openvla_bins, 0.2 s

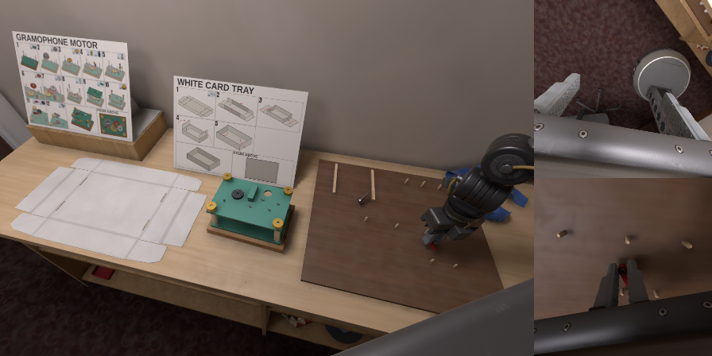R 432 161 674, 0 66 75, 100 -6 5, 13. L -510 207 267, 0 67 75, 96 -22 19, 110. Base. Head -17 48. Camera 649, 0 -67 -75

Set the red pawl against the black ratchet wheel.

95 112 118 128 112 110 1 128 128 128 128 128 128 255 128 128 128 128 128
